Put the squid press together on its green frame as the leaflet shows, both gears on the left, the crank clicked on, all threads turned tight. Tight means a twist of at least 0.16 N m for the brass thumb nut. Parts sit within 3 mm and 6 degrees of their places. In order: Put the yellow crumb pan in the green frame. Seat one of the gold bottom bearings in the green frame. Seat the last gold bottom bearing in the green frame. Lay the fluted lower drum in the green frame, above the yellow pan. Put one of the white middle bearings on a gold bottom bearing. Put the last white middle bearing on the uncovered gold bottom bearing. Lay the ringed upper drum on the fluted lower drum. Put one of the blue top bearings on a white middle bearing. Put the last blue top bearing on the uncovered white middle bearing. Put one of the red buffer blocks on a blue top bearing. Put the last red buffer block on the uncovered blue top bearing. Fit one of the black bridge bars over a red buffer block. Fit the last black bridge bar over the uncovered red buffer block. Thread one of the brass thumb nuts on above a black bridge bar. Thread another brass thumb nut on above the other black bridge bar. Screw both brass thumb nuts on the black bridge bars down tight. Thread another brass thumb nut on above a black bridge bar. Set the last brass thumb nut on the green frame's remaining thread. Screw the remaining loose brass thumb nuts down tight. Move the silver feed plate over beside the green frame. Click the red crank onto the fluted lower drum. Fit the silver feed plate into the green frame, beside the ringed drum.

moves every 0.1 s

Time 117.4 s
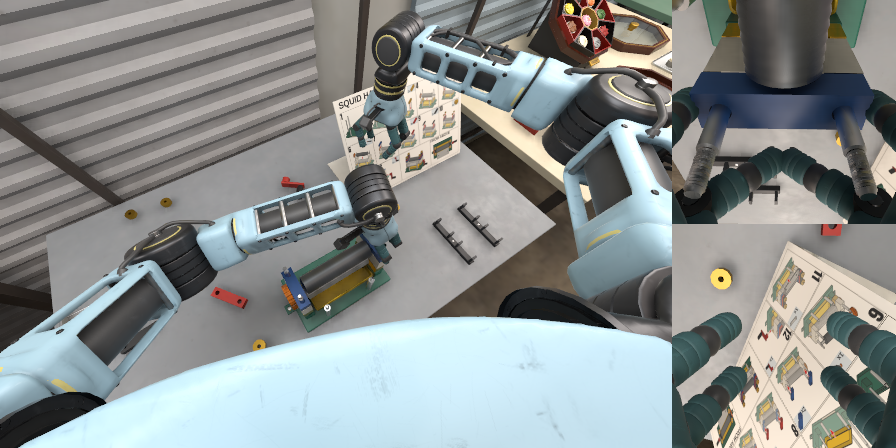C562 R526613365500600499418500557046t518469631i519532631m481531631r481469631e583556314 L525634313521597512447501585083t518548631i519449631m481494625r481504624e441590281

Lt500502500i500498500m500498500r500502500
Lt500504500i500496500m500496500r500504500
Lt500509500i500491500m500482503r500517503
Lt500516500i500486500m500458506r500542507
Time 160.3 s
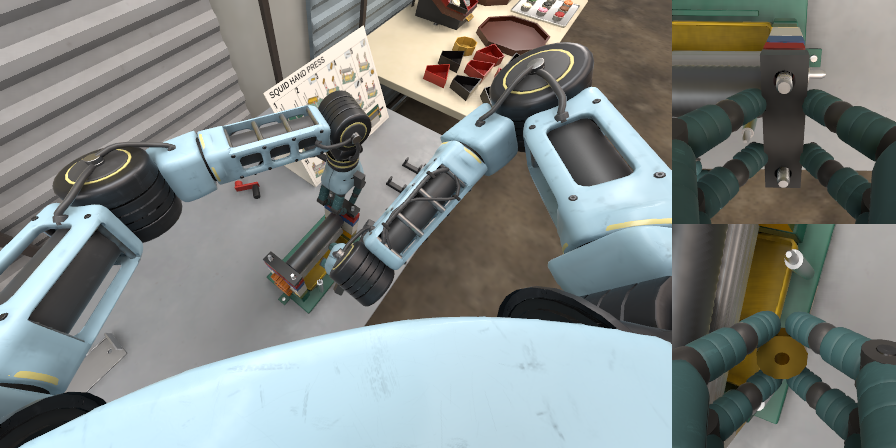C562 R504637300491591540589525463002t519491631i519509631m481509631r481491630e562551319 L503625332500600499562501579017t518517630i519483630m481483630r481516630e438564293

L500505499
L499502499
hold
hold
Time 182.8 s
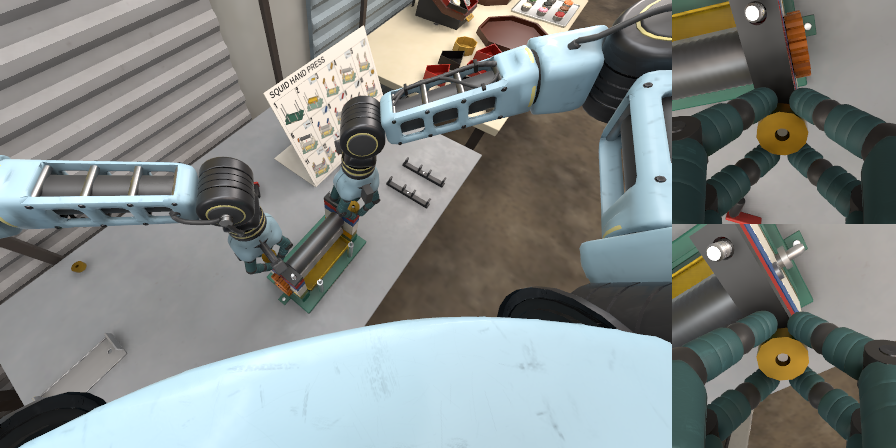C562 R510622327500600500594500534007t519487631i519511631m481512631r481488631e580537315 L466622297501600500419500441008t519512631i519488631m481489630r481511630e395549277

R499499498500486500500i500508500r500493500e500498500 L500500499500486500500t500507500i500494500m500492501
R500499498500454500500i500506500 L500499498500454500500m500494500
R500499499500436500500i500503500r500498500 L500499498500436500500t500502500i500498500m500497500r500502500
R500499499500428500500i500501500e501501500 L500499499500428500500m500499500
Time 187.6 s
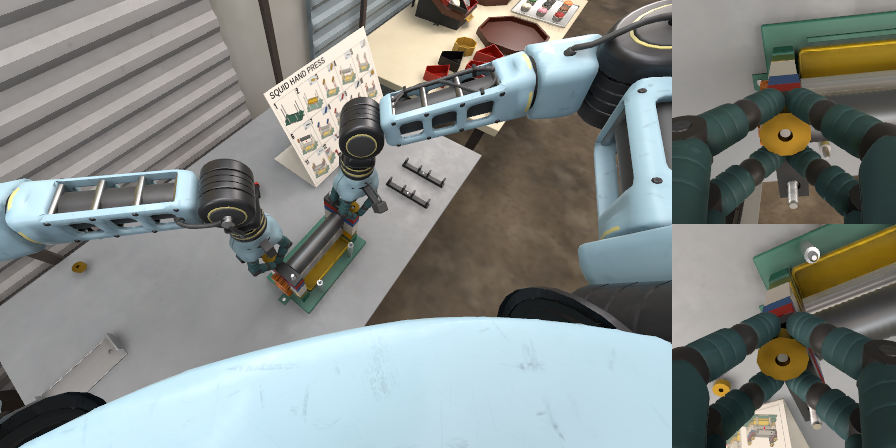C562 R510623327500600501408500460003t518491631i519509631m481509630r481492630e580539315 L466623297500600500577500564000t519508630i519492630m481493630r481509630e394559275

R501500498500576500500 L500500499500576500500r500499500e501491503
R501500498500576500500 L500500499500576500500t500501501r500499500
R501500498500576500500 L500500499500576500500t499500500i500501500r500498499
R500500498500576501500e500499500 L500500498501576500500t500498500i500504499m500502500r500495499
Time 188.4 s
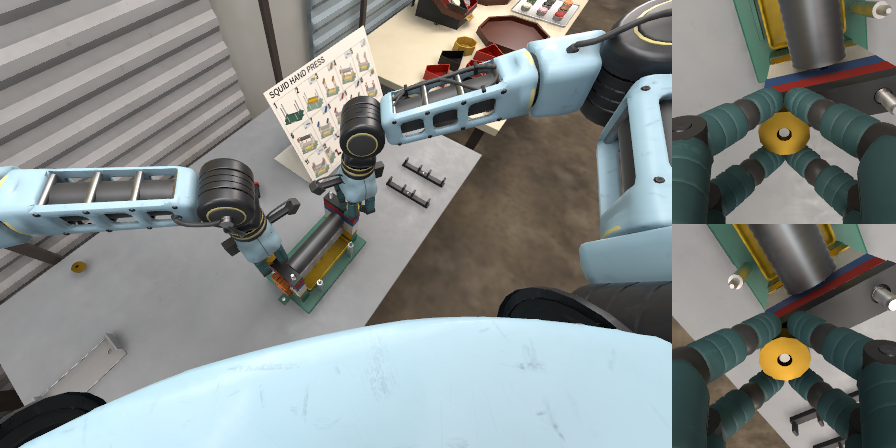C562 R510623327500600500473500596003t518491631i519510631m481510631r481492630e580538315 L466622297500600500553500415000t519508630i519492631m481493630r481509630e394553276

R500500498500576500500e499497500 L499500498500576500500
R500500498500576500500 L499500498500576501500i500500499r500499500
R500499498500576500500 L499500498500576501500m500499501
R500500498500576500500e499497500 L499500499500576500500r500501500
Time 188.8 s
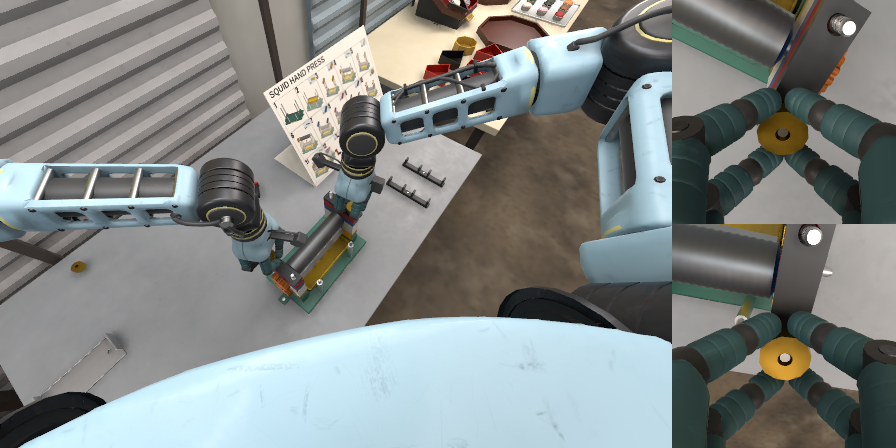C562 R510622327500600500554500584003t518491631i519510631m481510631r481492630e580538315 L466622297500600500471500404001t519508630i519491630m481492630r481508631e395550276

R500500498500574500500t500499500i500501500r500498501 L500500499500574500500t500502500i500500501m500499500
R500500498500569500500t500496500i500503500m500503500r500495501 L500500499500569500500t500505501i500497501m500496501r500504501
Rt500493500i500506500m500506500r500492501 Lt500508501i500494501m500492501r500507501
R500500498500506500500t500493500i500507500m500506500r500492501 L500500499500506500500t500507501i500493500m500491501r500508500
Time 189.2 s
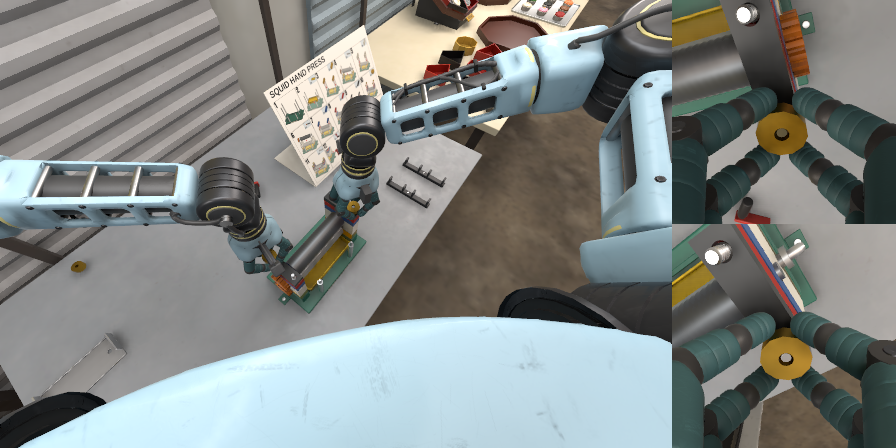C562 R510622327500600500595500533010t518486631i519513631m481513631r481487631e580537315 L466622297500600500418500442010t519514631i519487631m481488631r481512631e395549277

R501499498501469500500i500507500m500505500r500494500e498501501 L500500498500469500500t500506500i500494500m500491501r500506500e499500501
R501499499501444500500 L500499498500444500500t500502500
R501499499500431500500 L500499499500431500500m500498500
R500500499500426500500i500500501e500500500 L500500499500426500500
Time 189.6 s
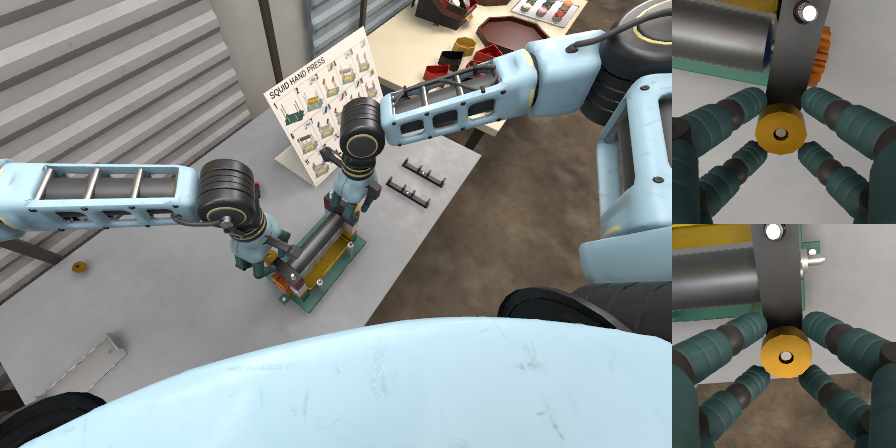C562 R510623327500600500560500580019t518483631i519518631m481517631r481483631e580538315 L466623297500600500464500407018t519517631i519483631m481482631r481517631e395550277

R500500500500425500500i500499500 L500500500500425500500m500501500
R500500499500424500500 L500500499500424500500i500501500
R500499499500424500500e499501500 L500499499500424500500e500505498
R500499499500424500500 L501499498500424500500
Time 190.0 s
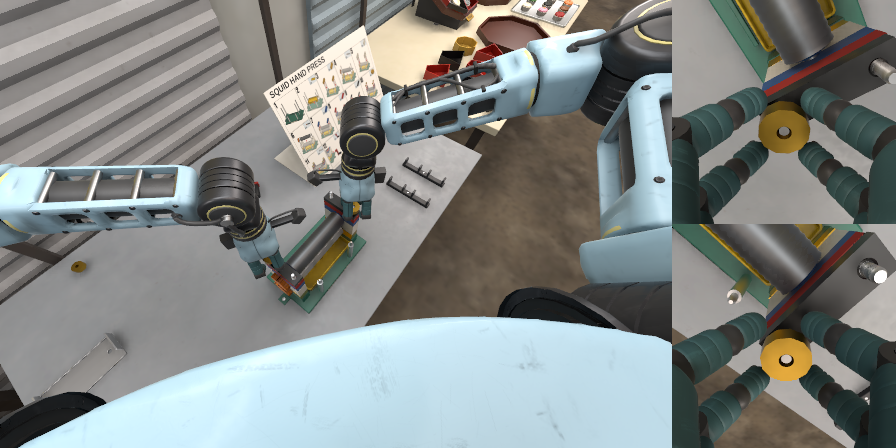C562 R510623327500600500480500598018t518483631i519517631m481517631r481483631e580538315 L466622297500600500547500412018t519517631i519483631m481483631r481517631e394553276

R500499499500424500500 L501499499500424500500
R500500499500424500500e498501501 L500500499500424500500
R500500499500424500500 L500500499500424500500
R500500499500424500500 L500500499501424500500
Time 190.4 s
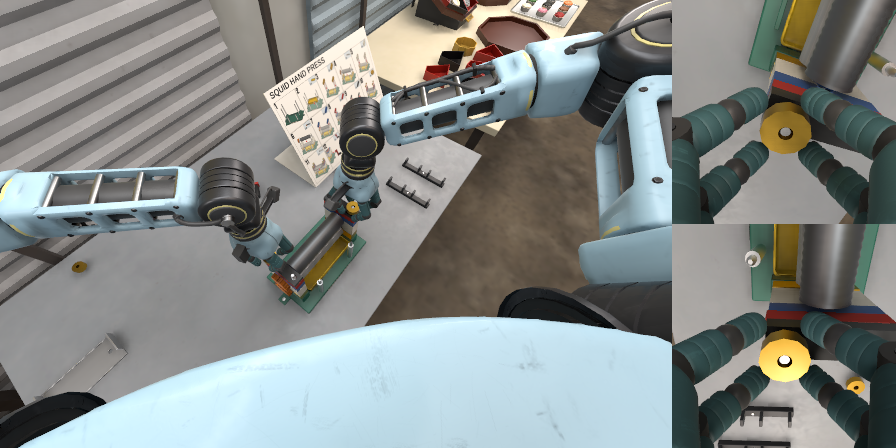C562 R510623327500600500419500558018t518483631i519517631m481517631r481483631e580539315 L466623297500600500594500467017t519517631i519483631m481483631r481517631e394555276

R500499499500424500500e500501500 L500500499501424500500
R501499499500424500500 L500500499500424500500e500506499
R501499499501424500500 L500500498500424500500
R500500499500424500500 L500500498500424500500
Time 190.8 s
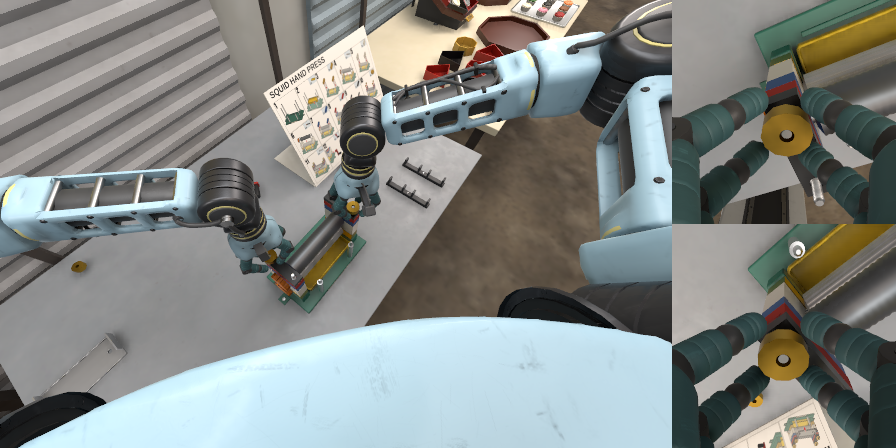C562 R510623327500600500406500467018t518483631i519517631m481517631r481483631e580539315 L466623297500600500581500558017t519517631i519483631m481483631r481517631e394557275

R500500499500424500500e498502501 L501499499500424500500
R500500499500424500500 L501499499500424500500
R500499499501424500500e499498500 L500500499500424500500
R500499499501424500500 L500500499500424500500
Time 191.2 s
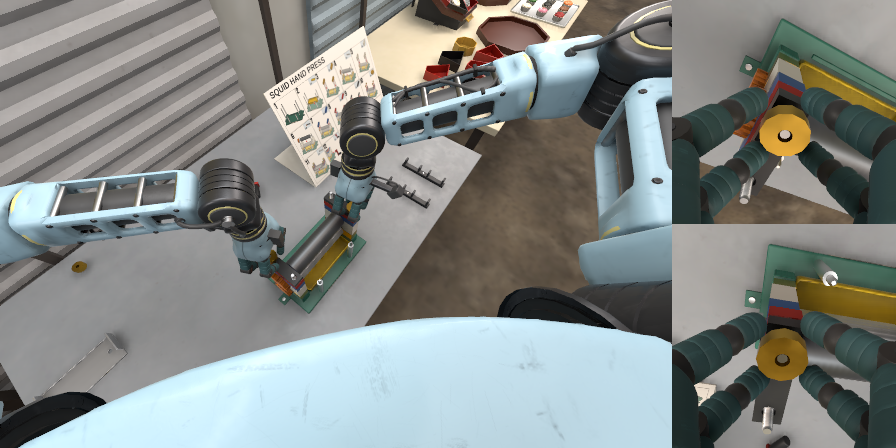C562 R510623327500600500463500407018t518483631i519517631m481517631r481483631e580539315 L466623297500600500510500600017t519517631i519483631m481483631r481517631e394560274

R500499499501424500500 L500500499500424500500
R500500498500425500500e499501500 L500499499500424500500e500507498
R501500498500425500500t500504500i500496500m500495500r500505500 L500500499500424499500t500495500i500505500m500506500r500495500
R501500499500424500500 L500500499500424499500
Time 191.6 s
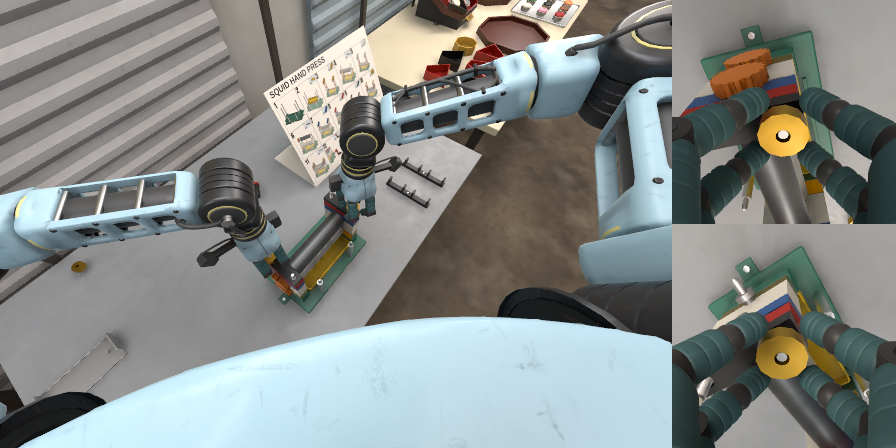C562 R510623327500600500545500411015t518485631i519516631m481516631r481485631e580539315 L466622298500600501431500573013t519515631i519485631m481485631r481515631e394563274

R500499499501426500500t500504500i500496500m500495500e500499500 L500500499500427500500t500495500i500505500m500506500r500495500
R500499499501431500500t500499500i500496500m500496500r500504500 L500500499500432500500t500498499i500503499m500504499r500497499
R500499499501446500500t500502499i500497499m500496498r500503499 L500500499500446500500t500496498i500507497m500508497r500493497
R500500499500466500500t500506498i500492497m500491497r500508497 L500500499500466500500t500494497i500511495m500512494r500489495
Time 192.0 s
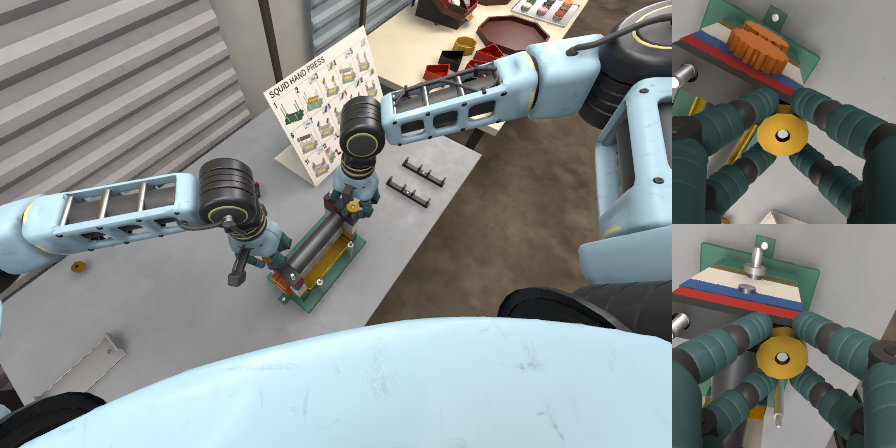C562 R510623327500600500591500458010t518486631i519513631m481511631r481489631e580539315 L466622298500600500401500516005t519511630i519489630m481488631r481511630e394566273

Rt500509497i500488495m500488495r500512495 Lt500493497i500511495m500513494r500489495
Rr500511495 L500499498i500510496m500511495
Rt500504499i500495498m500495498r500505498 Lt500497499i500507497m500507497r500494498
Rr500505498 Lt500499500i500504498m500505498r500496499
Lt500498500i500506498m500506498r500495498
Rt500503499i500495498m500495498 Lt499497499i500507497m500508497r500493497
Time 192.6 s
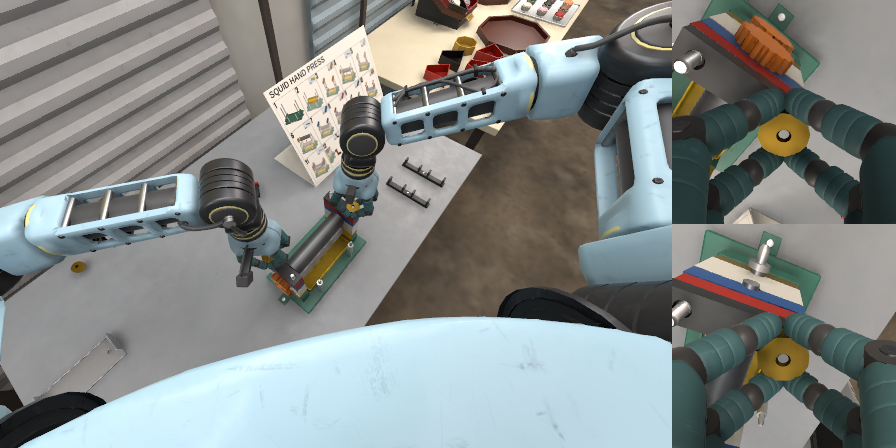C562 R510623327500600500596500471000t519491630i519508629m481506629r481492629e580540315 L466622297500600500400500501000t519507629i519493629m481493629r481508629e394567272

Lt499496498i500509496m500509496r500491496
R499499498 Lt499495498m500510496
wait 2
R499499498500519500500 L499499498500519500500t500497499i500507497m500508496r500493497
R499499498500539500500e498498501 L499499498500539500500t500498499i500505498m500506497r500495498e499491502
R499499498500557500500t500504499i500494498m500493498r500507498 L499499498500557500500t500499500m500505498
